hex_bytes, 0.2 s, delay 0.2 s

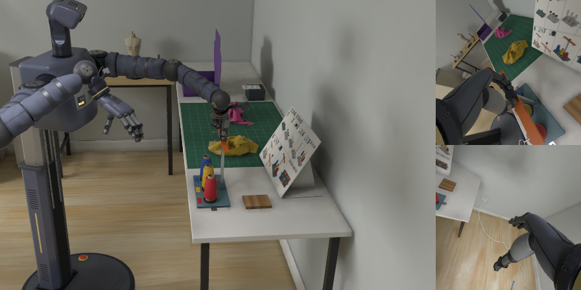R -286 655 1472, 0 100 0, 96 0 -26, 96, tips 15 -12 123, 21 106 124, 4 106 125, -13 107 122, -28 104 102. L 44 856 1923, -1 100 0, -3 0 -100, 20, tips 16 -29 124, 24 -64 125, 6 -64 125, -10 -40 63, -21 -39 56. Base. Camera 1903, 1 42 91, 100 -2 0

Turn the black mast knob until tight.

8008008008008008000008008008008008008008008008008008008008008008007F780480D7FE807CA9F3E8008008008008008008008008008008007F47FD7F17F9800800800
